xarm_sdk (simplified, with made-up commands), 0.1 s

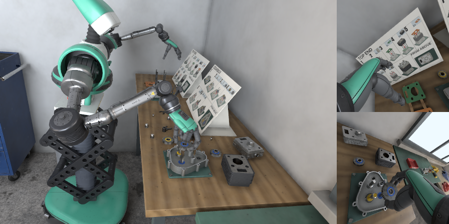R 456 -454 113, 0 1 -100, 83 -56 0, 50, tips 15 13 125, 24 78 125, 6 78 125, -10 43 56, -22 42 51. L 502 485 225, 0 -1 -100, -99 -16 0, 96, tips 15 12 123, 21 -106 124, 4 -106 125, -13 -107 122, -28 -104 102. Base. Camera 280 -1146 574, 13 89 -43, 99 -10 10
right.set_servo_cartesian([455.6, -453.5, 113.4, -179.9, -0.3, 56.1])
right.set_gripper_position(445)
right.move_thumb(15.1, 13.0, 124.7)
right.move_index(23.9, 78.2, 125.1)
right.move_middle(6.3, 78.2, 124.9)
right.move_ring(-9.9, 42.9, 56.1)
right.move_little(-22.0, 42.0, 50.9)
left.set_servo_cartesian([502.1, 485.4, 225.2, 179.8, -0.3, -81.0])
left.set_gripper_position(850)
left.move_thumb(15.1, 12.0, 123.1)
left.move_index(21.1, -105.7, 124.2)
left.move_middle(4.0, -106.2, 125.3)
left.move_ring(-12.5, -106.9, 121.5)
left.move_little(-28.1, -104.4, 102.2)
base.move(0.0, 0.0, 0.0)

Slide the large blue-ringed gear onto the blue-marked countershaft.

right.set_servo_cartesian([455.6, -452.4, 106.9, -179.3, -0.4, 56.1])
right.set_gripper_position(312)
right.move_thumb(16.9, 36.1, 121.3)
right.move_index(22.8, 67.0, 123.3)
right.move_middle(6.1, 67.0, 122.0)
right.move_ring(-10.1, 42.7, 56.0)
right.move_little(-21.6, 42.0, 50.8)
left.set_servo_cartesian([502.0, 485.6, 225.0, 179.8, -0.3, -81.0])
